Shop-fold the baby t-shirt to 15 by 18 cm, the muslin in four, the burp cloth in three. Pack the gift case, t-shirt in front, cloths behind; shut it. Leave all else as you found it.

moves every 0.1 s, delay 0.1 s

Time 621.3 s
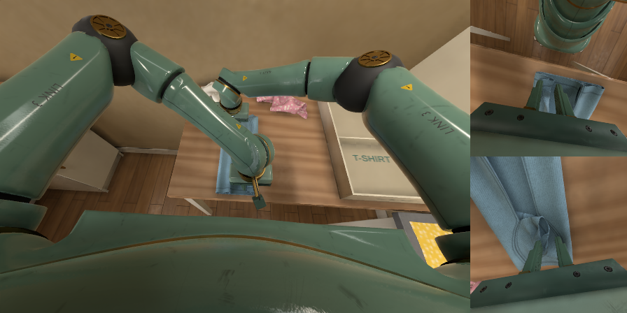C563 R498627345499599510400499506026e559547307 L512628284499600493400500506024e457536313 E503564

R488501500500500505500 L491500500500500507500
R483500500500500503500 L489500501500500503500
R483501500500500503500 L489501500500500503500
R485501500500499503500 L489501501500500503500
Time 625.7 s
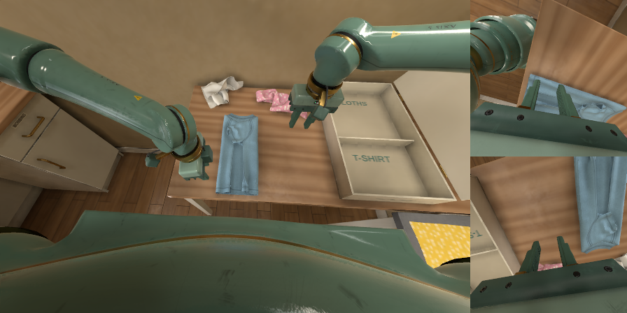C563 R551596324499600500400499506034e613523286 L477613293514599499500501600034e405530307 E503564

hold
R500500499 L500500500500501500500
hold
hold
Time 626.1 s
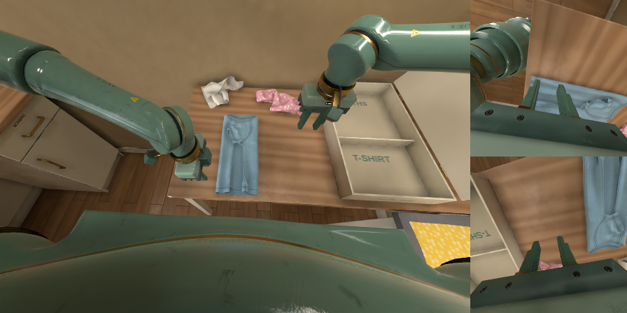C563 R554595322500600500400500506034e614523285 L477613293514599499506500600034e405530307 E503564

hold
R499500499500501500500
R496500498499502502500
R492501495498504504500
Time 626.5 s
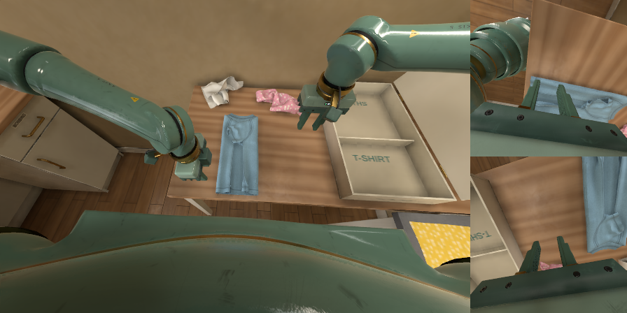C563 R553596322500600499400500507034e613523286 L477613293514599499506500600034e405530307 E503564

R488501492496506507500e502504499
R484502489494508509500e502504499
R479500487493511511500e503504498
R475499485491513513500e503506498
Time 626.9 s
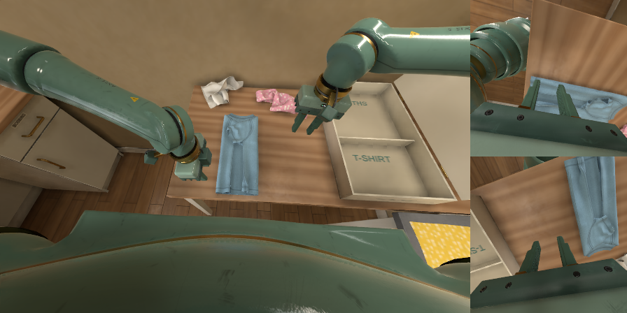C563 R547596318487599492403488519034e614525285 L477613293514599499506500600034e405530307 E503564

R470497484488516515500e504507498
R467494484486519517500e502508499
R464490485484522519500e504509497
R463486486481525519500e504510497
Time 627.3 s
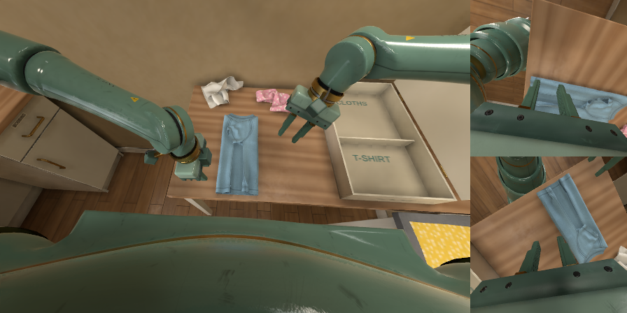C563 R533594312461590481416473547034e615528285 L477613293514599499506500600034e405530307 E503564

R461481488478528520500e504511497
R460476493474531521500e505512496
R462471499471533521500e505514495
R465468505467534521500e505513495
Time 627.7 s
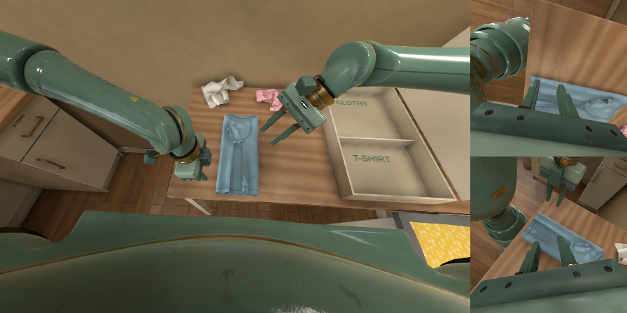C563 R519586309433570477446476581034e616531284 L477613293514599499506500600034e405530307 E503564

R470465513464536521500e504514495
R476466522460538520500e505514494
R482468530457539520500e505514494
R488471537456538520500e504514495
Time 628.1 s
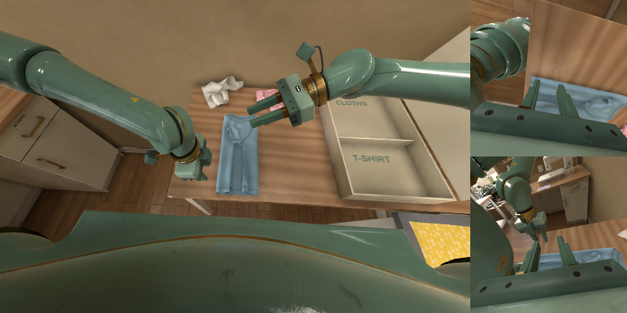C563 R507571317406533493502525597034e618537282 L477613293514599499506500600034e405530307 E503564

R493475542456538520500e504513495
R498481545456538519500
R503489544457538517500
R507498540459536515500
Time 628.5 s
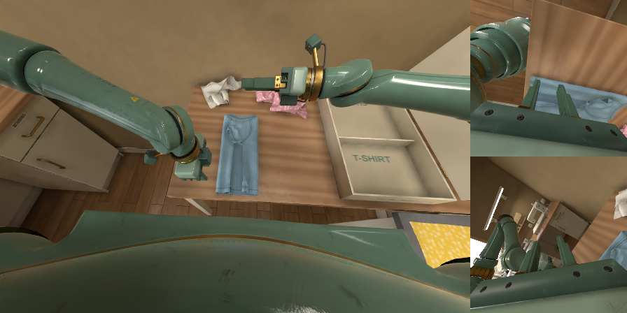C563 R505563335406515530529580553034e618542281 L477613293514599499506500600034e405530307 E503564

R511508534459535513500
R515520524459533510500e498513500
R519529514458532507500e498513499
R520536503458529504500e497512500
